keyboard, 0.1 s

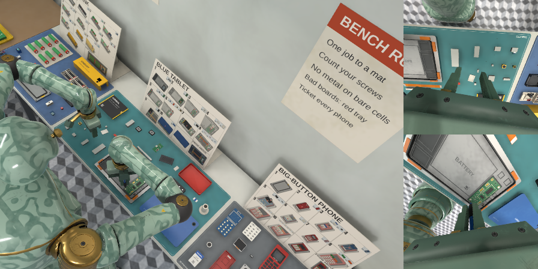R -118 1212 525, 4 99 -17, 97 0 23, 11. L -278 1197 739, 0 100 0, -59 0 81, 43. Base. Camera 1282, 13 84 53, 99 -15 0

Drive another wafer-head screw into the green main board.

R> d1 e4 x11
